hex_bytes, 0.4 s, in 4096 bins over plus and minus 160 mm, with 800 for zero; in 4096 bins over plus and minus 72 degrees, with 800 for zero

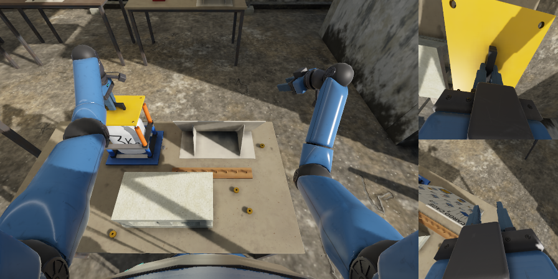R 310 496 632, -34 66 67, 78 -20 59, 38. L -418 579 595, 0 100 -1, 1 1 100, 14. Base. Head 0 54. Camera 910, 0 81 58, 100 0 0

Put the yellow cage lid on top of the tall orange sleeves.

8008008008008008009817F880682C800800800FFF800800800800800
